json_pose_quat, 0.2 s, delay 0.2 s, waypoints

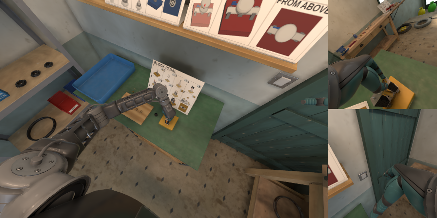R 539 -258 612, 49 29 -82, 50 -87 0, 96, tips 15 -12 123, 21 106 124, 4 106 125, -13 107 122. L 464 149 142, 1 1 -100, 40 92 1, 5, tips 15 -32 124, 16 -60 125, 7 -44 65, -10 -43 57. Base. Head 31 64. Camera 214 32 845, 38 22 -90, 51 -86 0
{"right": {"position": [0.539, -0.258, 0.612], "rotation": [0.079, -0.922, -0.247, -0.289], "gripper": 0.096, "thumb": [0.015, -0.012, 0.123], "index": [0.021, 0.106, 0.124], "middle": [0.004, 0.106, 0.125], "ring": [-0.013, 0.107, 0.122]}, "left": {"position": [0.464, 0.149, 0.142], "rotation": [0.003, 0.202, 0.979, 0.005], "gripper": 0.005, "thumb": [0.015, -0.032, 0.124], "index": [0.016, -0.060, 0.125], "middle": [0.007, -0.044, 0.065], "ring": [-0.010, -0.043, 0.057]}, "base": [0.000, 0.000, 0.000], "head": [0.533, 1.115]}

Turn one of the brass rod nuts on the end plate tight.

{"right": {"rotation": [0.082, -0.921, -0.253, -0.285]}, "left": {"position": [0.465, 0.149, 0.142], "rotation": [0.004, -0.243, 0.970, 0.002], "gripper": 0.006, "index": [0.016, -0.061, 0.125], "middle": [0.007, -0.044, 0.066], "ring": [-0.010, -0.041, 0.062]}, "base": [0.000, -0.001, 0.000]}
